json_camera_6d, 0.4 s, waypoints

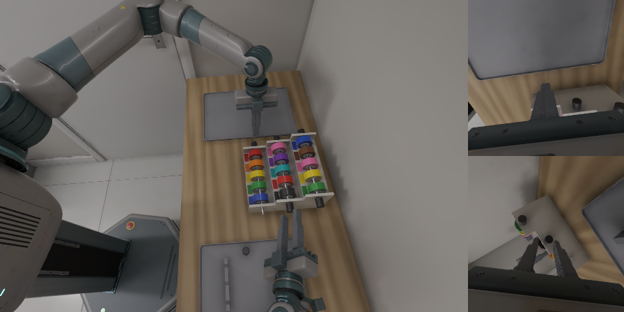R 161 174 643, 21 -63 74, -61 51 61, 36. L 78 -91 821, 6 65 76, 100 -9 0, 0. Base. Camera 1556, -3 -48 -88
{"right": {"position": [0.161, 0.174, 0.643], "rotation": [0.763, 0.583, 0.281, -0.612, 0.508, 0.607], "gripper": 0.036}, "left": {"position": [0.078, -0.091, 0.821], "rotation": [-0.065, -0.758, 0.649, 0.996, -0.087, -0.001], "gripper": 0.000}, "base": [0.000, 0.000, 0.000]}

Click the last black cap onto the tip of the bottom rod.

{"right": {"position": [0.132, 0.195, 0.618], "rotation": [0.754, 0.655, 0.048, -0.613, 0.676, 0.409], "gripper": 0.036}, "left": {"position": [0.066, -0.081, 0.824], "rotation": [-0.065, -0.757, 0.650, 0.996, -0.084, 0.002], "gripper": 0.000}, "base": [0.000, 0.000, 0.000]}
